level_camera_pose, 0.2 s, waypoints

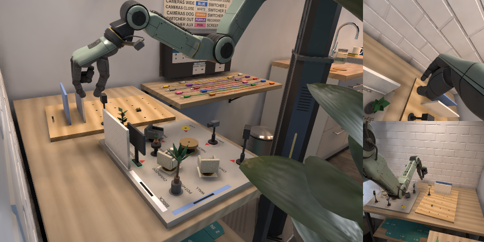R -267 225 707, -14 98 11, -88 -8 -46, 9, tips 19 36 149, 21 76 150, 8 53 86, -13 49 79. Base. Camera 397, 2 40 92, 100 -5 0
R433556427486598511412492454009t500500500i500500500m500500500r500500500 B500500500

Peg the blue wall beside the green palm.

R424556436488599507411492455009m499500503r500500501
